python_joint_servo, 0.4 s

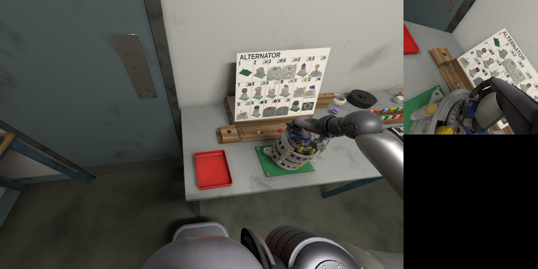R joints 104 107 83 118 -90 -60 -2, 399 -375 164, 1 0 -100, 98 22 1, 10, tips 14 23 90, 14 55 92, 6 37 59, -8 34 53. Torso joints 809. Base. Head -6 54. Camera 122 -10 612, 58 -6 -81, -10 -100 0
arm.servo_j([1.815, 1.873, 1.440, 2.064, -1.571, -1.046, -0.030])
arm.gripper.move(0.010)
arm.move_thumb(0.014, 0.023, 0.090)
arm.move_index(0.014, 0.055, 0.092)
arm.move_middle(0.006, 0.037, 0.059)
arm.move_ring(-0.008, 0.034, 0.053)
torso.move(0.809)
base.move(0.000, 0.000, 0.000)
head.move(-0.098, 0.949)

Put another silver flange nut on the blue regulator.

arm.servo_j([1.851, 1.793, 1.530, 2.052, -1.630, -1.164, 0.179])
arm.gripper.move(0.011)
arm.move_thumb(0.014, 0.022, 0.090)
arm.move_index(0.014, 0.057, 0.092)
arm.move_middle(0.006, 0.036, 0.062)
arm.move_ring(-0.008, 0.034, 0.056)
